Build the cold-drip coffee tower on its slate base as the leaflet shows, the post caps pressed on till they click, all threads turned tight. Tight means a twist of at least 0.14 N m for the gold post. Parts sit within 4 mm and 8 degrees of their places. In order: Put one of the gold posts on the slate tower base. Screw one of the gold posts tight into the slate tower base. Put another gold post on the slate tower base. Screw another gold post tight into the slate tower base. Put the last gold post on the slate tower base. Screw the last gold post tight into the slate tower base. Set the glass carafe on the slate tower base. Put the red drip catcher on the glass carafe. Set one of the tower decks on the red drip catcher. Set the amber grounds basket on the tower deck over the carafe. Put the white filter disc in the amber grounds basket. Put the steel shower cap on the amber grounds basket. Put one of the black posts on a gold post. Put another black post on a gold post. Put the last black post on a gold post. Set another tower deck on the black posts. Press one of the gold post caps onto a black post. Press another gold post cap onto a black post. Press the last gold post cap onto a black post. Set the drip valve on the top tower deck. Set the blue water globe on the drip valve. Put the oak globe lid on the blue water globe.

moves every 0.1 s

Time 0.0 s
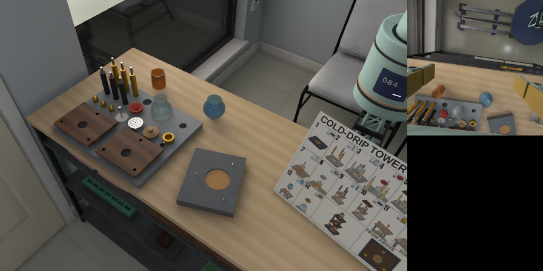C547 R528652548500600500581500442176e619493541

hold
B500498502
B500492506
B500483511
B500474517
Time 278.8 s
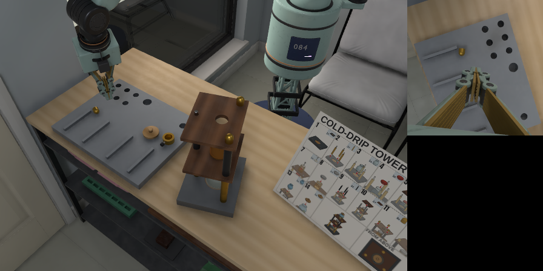C547 R418702477491597522588498547001e502548518

R485527495526494512500
R485525495528495514500
R486523495528497515500
R488521495527498516500
R489519496525498517500
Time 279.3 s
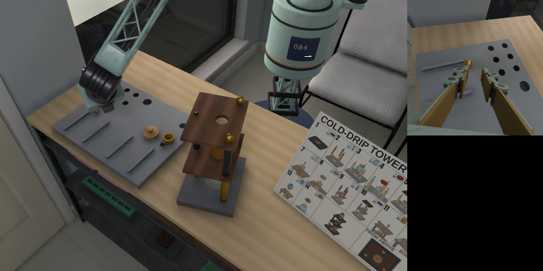C547 R411714475471575559587494549032e504578494

R490519496523499517500
R491516497520500516500
R494512498515500513500
R496507499510499510500
hold
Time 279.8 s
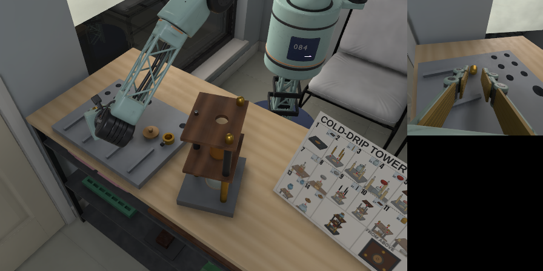C547 R408720473459552575588500548032e506607481

hold
hold
hold
R500501500501500500500
hold
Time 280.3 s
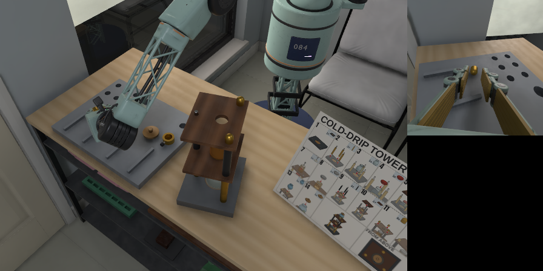C547 R408720473458550576587500549032e507608481

R498503504
R495506509
R491511515
R489513518
R491510516
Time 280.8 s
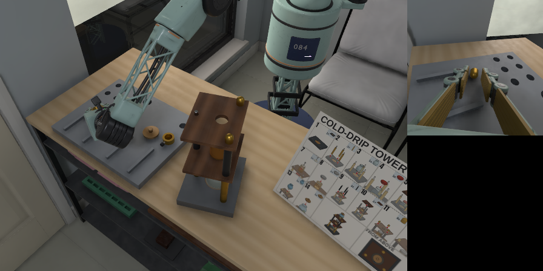C547 R404724480458550576588500548032e504610483

R494507511
R497503505
R499501502
hold
R500500500500499500468
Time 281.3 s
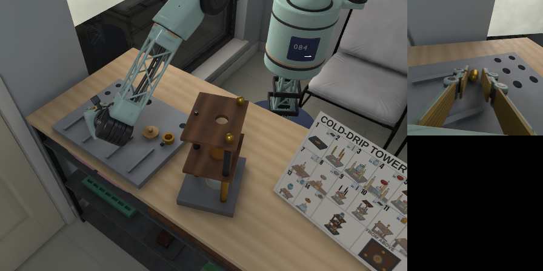C547 R403726482458550576587500549032e503611484

R500500500
hold
hold
hold
hold
R500493500
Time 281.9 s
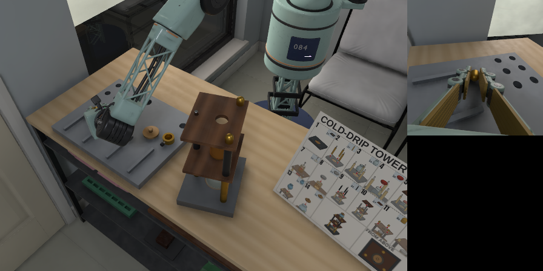C547 R403726482457550576587500549020e503610484

R501484499499500499500
R507469495495499496500
R513460491491499493500
R520460486487498491500
R524468482483498489500
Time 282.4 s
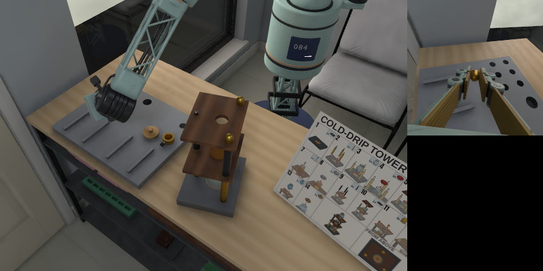C547 R409710477458562567584499553020e507587487

R527473481482498488500
R530472478479499487500
R532471476478499487500
R536468474476499487500
R539465471475499488500
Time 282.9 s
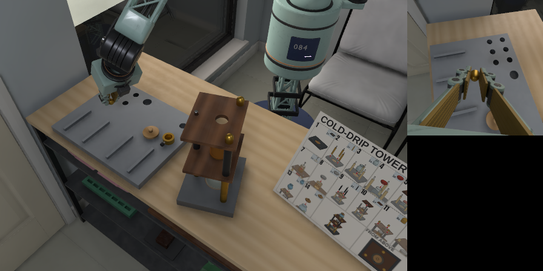C547 R426695466469587539582504557020e516553498

R542462469475499488500
R543461468476499488500
R543462468478500489500
R543462468479501490500
R543462468480501490500
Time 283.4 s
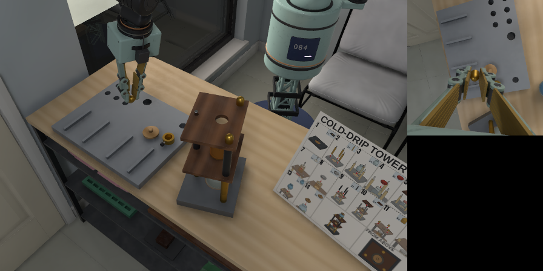C547 R448676450481598504583514555020e529524513

R543461468482500490500
R543461468483500490500
R543462468484500489500
R543462468485500489500
R543462468485500488500
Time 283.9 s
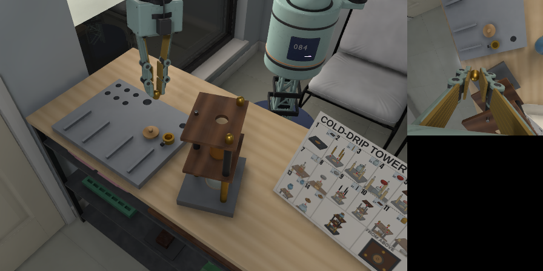C547 R471656434495597478585516550020e541509523

R544464468486500487500
R544467468487499484500
R542477468489498483500
R537493471490497483500
R529505477491498485500
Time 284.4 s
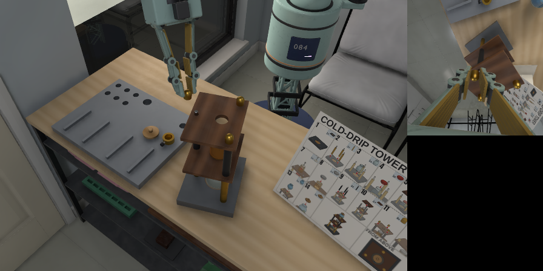C547 R492645419517591462587504549020e545505525

R518510485493499489500
R509507493495499494500
hold
R501501499
hold
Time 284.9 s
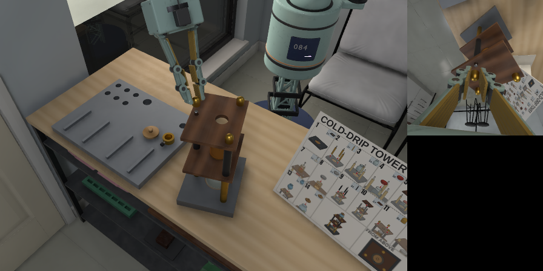C547 R496647416524587457587501550020e542508524

hold
hold
R499508502500500499500
R499515504
R499516501
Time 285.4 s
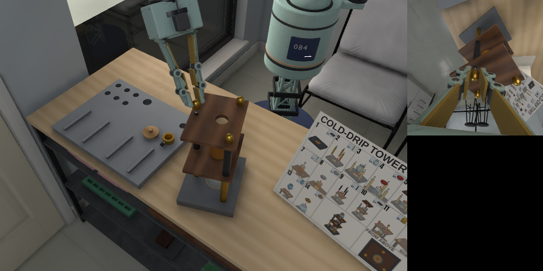C547 R495652417525587457586500550020e541509523

R501511499
R501506498
R501505499
R500503500
R500504500
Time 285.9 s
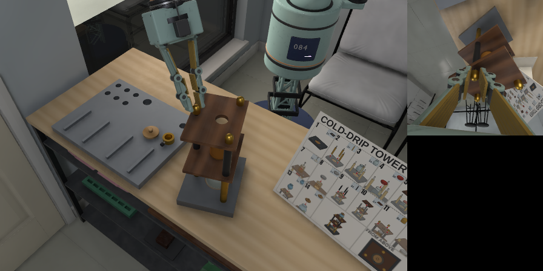C547 R496655416525587457587500550020e540510521

hold
hold
hold
R500502500
R500503500500500500515
R500503500
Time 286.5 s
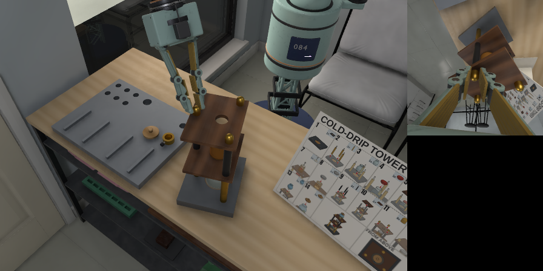C547 R496656416525587457587500550020e539511521

hold
hold
hold
hold
hold
R501500499502500501500
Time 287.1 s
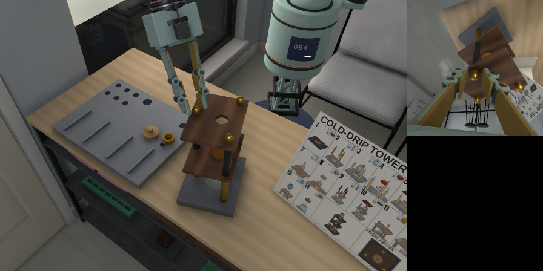C547 R496656416525587457587500550036e539511521

R501499499505500503500
R502498497508500505500
R503498496511500506500
R503498495515500508500
R503498495517500510500
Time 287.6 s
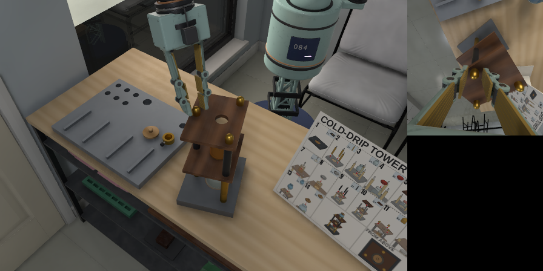C547 R497655415516595474586499550036e545511516

R503498494517500511500
R502498494517500510500
R501499495515500509500
R501500496511500507500
R501500498508500505500
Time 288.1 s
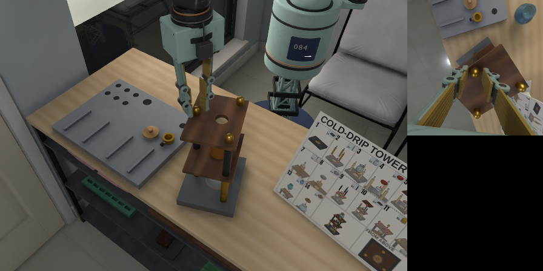C547 R498654413503600497587499550036e552516505

R501501498505500504500
hold
hold
hold
hold
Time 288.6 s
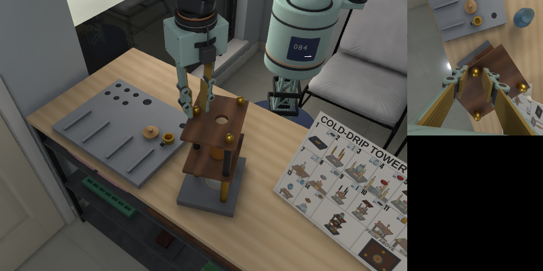C547 R498654413500600500586500550036e554517502

hold
R499500500500500500464
hold
hold
hold
hold
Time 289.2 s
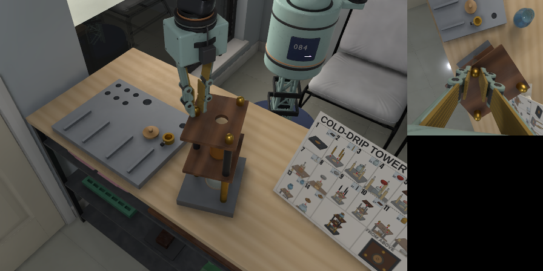C547 R498654413500600500586500550021e554517502

hold
hold
R500501500
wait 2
R500503500
R500505500
R500506500
R500507500
R500508500
hold
R500508500
hold
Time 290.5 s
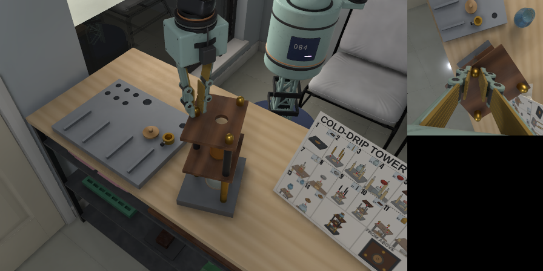C547 R498655412500600500586501550020e553517502

hold
R500504501
R500501501501500499513
hold
hold
R501501500
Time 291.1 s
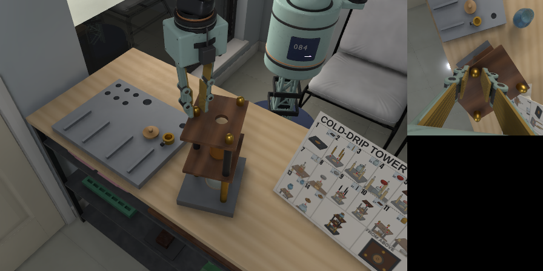C547 R498655413500600500586500550034e553517502

R500501499500500500500
hold
R500499500
hold
hold
R499492501
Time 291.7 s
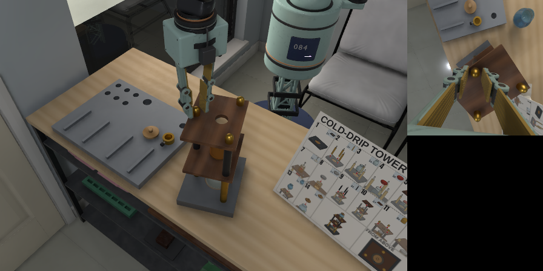C547 R498655413500600500586500550034e553517502

R498484502500503500500
R494475509500512500500
R489474517500522500520
R483485526500533500500
R479497532500540500500
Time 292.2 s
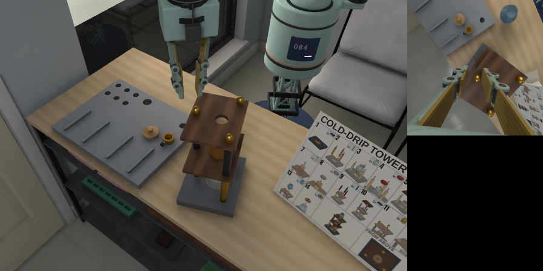C547 R492645421499600499599501515040e553512509

R477508534501544499500
R477513534501544499500
R479522532501541500500
R481533529501537501500
R485545523501530501500
